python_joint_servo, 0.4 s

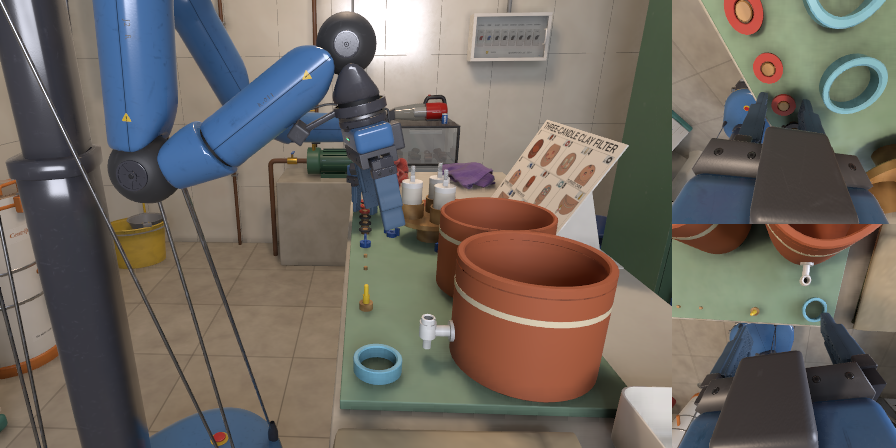R joints 19 -12 139 2 -113 -12, 354 -300 1027, 22 -4 -97, -10 -99 2, 94. L joints 8 19 67 0 -86 32, 541 283 834, 0 0 -100, 65 -76 0, 44. Torso joints 785. Base. Camera 117 -882 1223, 26 91 -33, 96 -28 -1
right.servo_j([0.326, -0.216, 2.419, 0.036, -1.976, -0.206])
right.gripper.move(0.094)
left.servo_j([0.143, 0.330, 1.170, -0.002, -1.502, 0.566])
left.gripper.move(0.044)
torso.move(0.785)
base.move(0.000, 0.000, 0.000)

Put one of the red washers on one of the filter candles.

left.servo_j([0.143, 0.330, 1.172, -0.002, -1.504, 0.566])
left.gripper.move(0.028)
